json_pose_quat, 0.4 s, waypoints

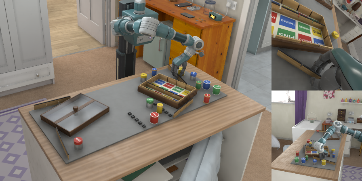R 492 10 981, 0 0 -100, -23 -97 0, 14, tips 15 32 124, 23 62 126, 6 61 126, -10 40 66, -22 39 59. Base. Camera 1774 -1194 1913, -70 49 -52, 55 83 4
{"arm": {"position": [0.492, 0.010, 0.981], "rotation": [0.002, 0.993, -0.117, 0.002], "gripper": 0.014, "thumb": [0.015, 0.032, 0.124], "index": [0.023, 0.062, 0.126], "middle": [0.006, 0.061, 0.126], "ring": [-0.010, 0.040, 0.066], "little": [-0.022, 0.039, 0.059]}, "base": [0.000, 0.000, 0.000]}

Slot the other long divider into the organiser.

{"arm": {"rotation": [0.002, 0.994, -0.113, 0.002], "gripper": 0.001, "thumb": [0.015, 0.037, 0.124], "index": [0.024, 0.053, 0.125], "middle": [0.006, 0.053, 0.125], "ring": [-0.010, 0.041, 0.066], "little": [-0.021, 0.039, 0.059]}}
